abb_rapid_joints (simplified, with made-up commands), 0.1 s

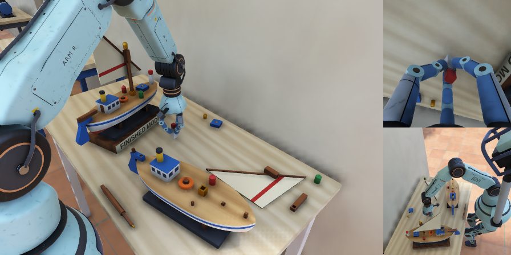R joints -22 40 98 -5 34 -62, 471 203 58, 2 1 -100, 3 100 1, 12, tips 0 -9 147, 14 8 147, -13 9 147. Torso joints 278. Base. Camera 7 -449 614, 53 63 -57, 76 -65 -1
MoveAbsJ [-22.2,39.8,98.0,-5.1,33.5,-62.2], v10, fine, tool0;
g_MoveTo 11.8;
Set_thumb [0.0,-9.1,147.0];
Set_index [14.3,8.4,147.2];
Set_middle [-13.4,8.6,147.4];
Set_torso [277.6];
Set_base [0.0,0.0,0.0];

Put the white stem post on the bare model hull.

MoveAbsJ [-19.4,31.4,107.8,-4.0,23.3,-61.9], v400, fine, tool0;
g_MoveTo 0.0;
Set_thumb [0.0,-4.6,145.1];
Set_index [7.3,5.9,144.1];
Set_middle [-5.1,4.8,143.4];
Set_base [-0.1,0.0,0.0];
